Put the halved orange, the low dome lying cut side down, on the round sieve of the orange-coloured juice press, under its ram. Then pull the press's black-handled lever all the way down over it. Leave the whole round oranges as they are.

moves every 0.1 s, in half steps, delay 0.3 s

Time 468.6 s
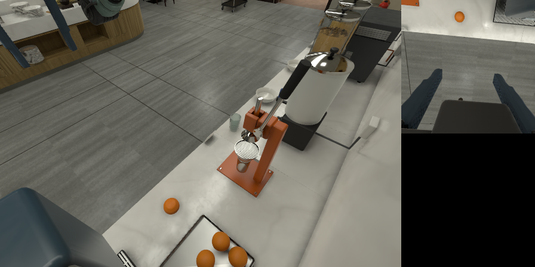C549 R424546338500600500434500425080e459517395

hold
R503512500499500498500
R507534502496502498500
R512562503494504495500
R518586504490506493500
R521600505488508491500e543546528
R519604506488508491500e539546529
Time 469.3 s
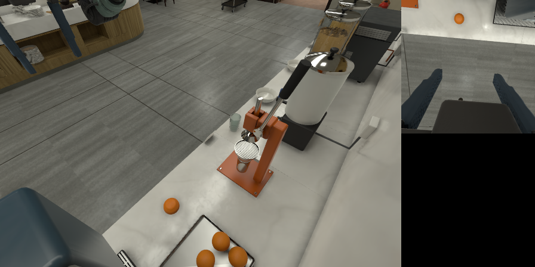C549 R425552338501600498434499425080e461519396

R519606506488508491500e535550527
R519604506488508491500e532552526
R519604506488506491500e527548527
R519604506488506491500
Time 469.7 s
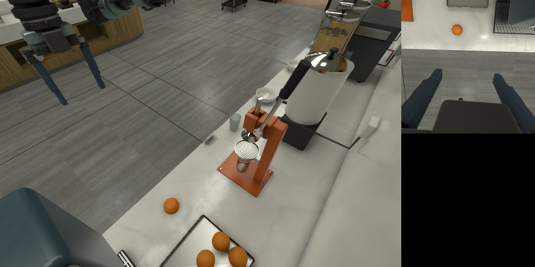C549 R429574339508599489429498429080e470529401

R521604505488508491500
R518604504488508491500
R518602504488508491500e515550524
R519602506488508491500
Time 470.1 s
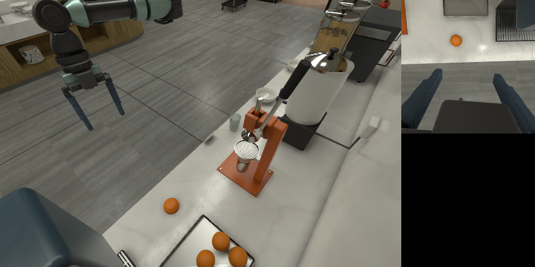C549 R434597340514597479425497434080e476540407

R519604506488506491500e509544523
R521604505488506491500
R521602505488508491500
R521602505488508491500e499556523
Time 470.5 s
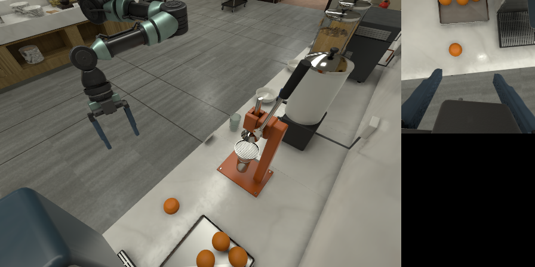C549 R438620341519594470421496439080e480552412

R519602506488508491500e497550520
R519602506488508491500e494552519
R519602506486506491500e490560520
R518602504486506491500e485562521
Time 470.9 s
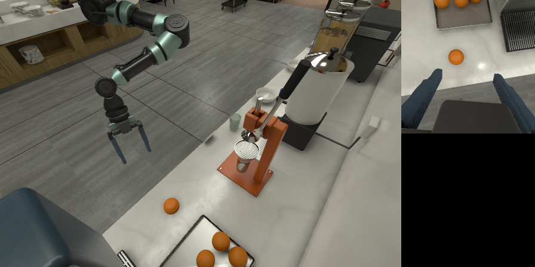C549 R442644342523589461418496444080e480564416

R520602503488508491500e481562519
R521602505488508491500e477564519
R519600506488508491500e473564520
R519600506488506491500e466564518
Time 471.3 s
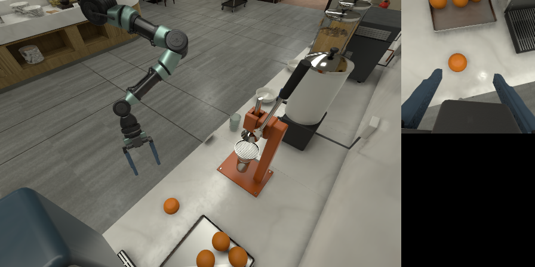C549 R446667343526583451414496448080e478577421

R519602506487506489500e459566515
R519600506487508489500e453570520
R515584504490508493500e450568530
R511562504494504495500e455552526
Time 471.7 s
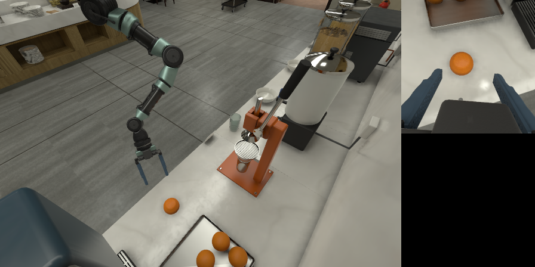C549 R451690344529577443412498453080e472591425

R507536502495502496500
R503514500
hold
hold
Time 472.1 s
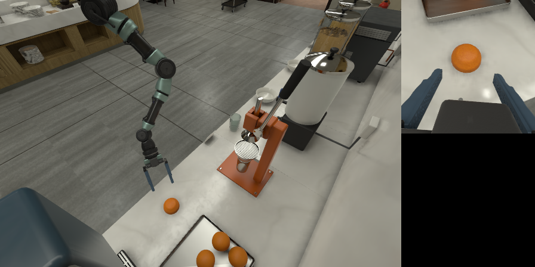C549 R453706345530571436410500457080e461605430

hold
R502502499
R509512486
R516526468
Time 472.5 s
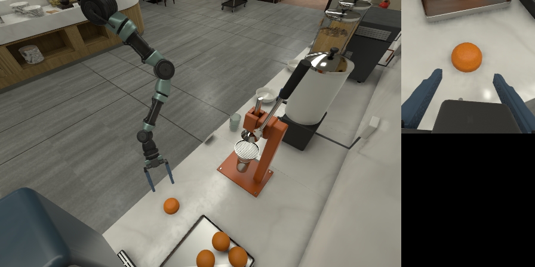C549 R454707345530570436409500458080e460607430

R524538455
R526544448
R523540453
R520534463
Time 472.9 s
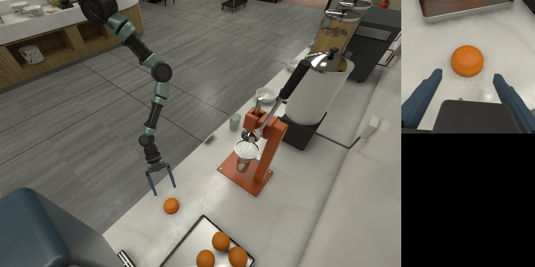C549 R456711341530570436409500458080e457608428

R516526471
R511520477
R506512488
hold
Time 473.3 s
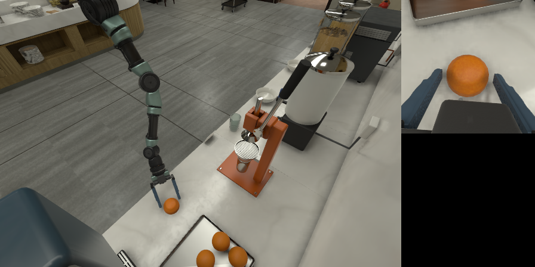C549 R461720331530570436409500458080e445613417

hold
R500500500500500500497
R500500500
R500500500500500500497
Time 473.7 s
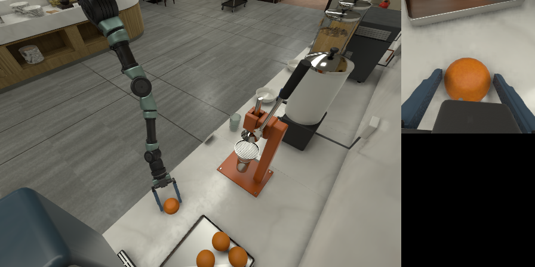C549 R462722329530570436409500458080e437614411

hold
R500500500500500500497
hold
R500500500500500500497
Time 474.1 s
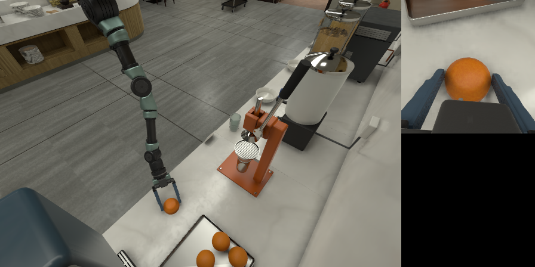C549 R462722329530570436409500458074e437614411

R500500500500500500497
hold
R500500500500500500497
hold
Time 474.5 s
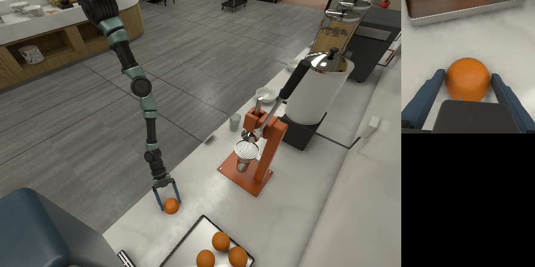C549 R462722329530571436409500458072e437614411

R500496500
R504480502500496500497
R512460506500492500500e565484534
R521438512500488500500e581472542
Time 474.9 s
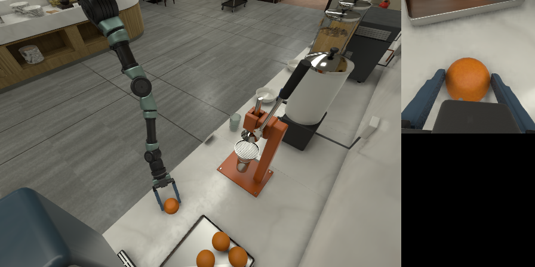C549 R462722329530571436409500458072e437614411

R524424519500486500500e582464547
R532416526500482500500e574460547
R541412532500478500500e563460545
R550416538500474500500e553462545
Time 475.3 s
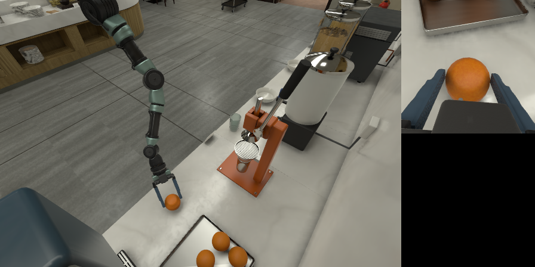C549 R465711331535571438413500451071e449610417

R558424544500470500500e543466545
R567434550500468500500e533470545
R573442555499468498500e528474544
R577452557497466500500e521478542
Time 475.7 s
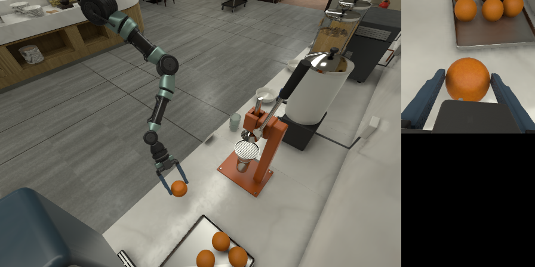C549 R475693339545571446423500436071e464601428

R581462562498464501500e515482541
R582466564500464500500e511484539
R581470567500466497500e511484534
R581470567499466498500e510482530
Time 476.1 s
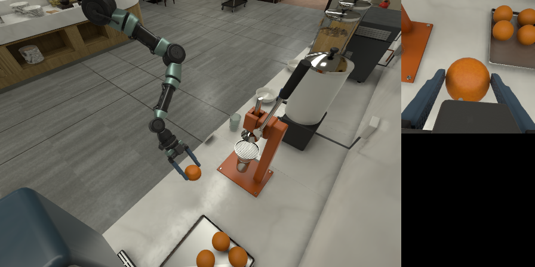C549 R492681351557571458441500419071e471595438

R581470567500466500500e509484528
R580470568500466500500e506486525
R579472566500466500500e505486521
R565476554500472500500e505488514
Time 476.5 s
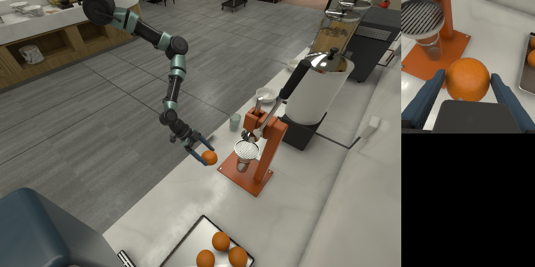C549 R510675366566571475465500406071e474591446

R547482540502478499500e505492506
R525490521502488499500e502496503
R508496507e501498502
hold
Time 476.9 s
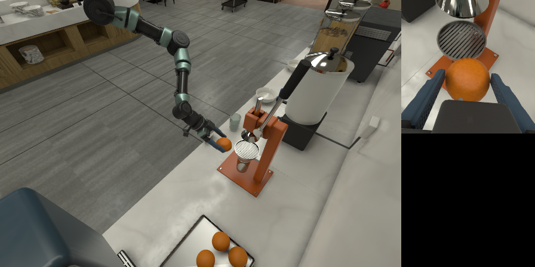C549 R526669379570571491487500401071e475588451

hold
R516504498
R535510497
R554514495
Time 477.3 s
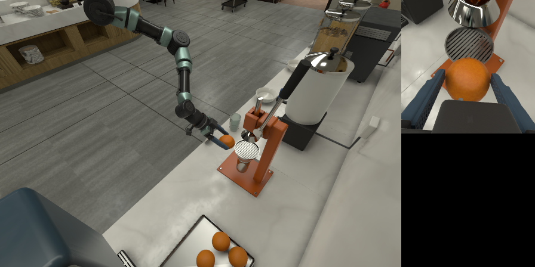C549 R528668381570571494490500400071e475588451

R568518495500500500497
R572518494e503498460
R565520494e502498456
R551522495e498502460
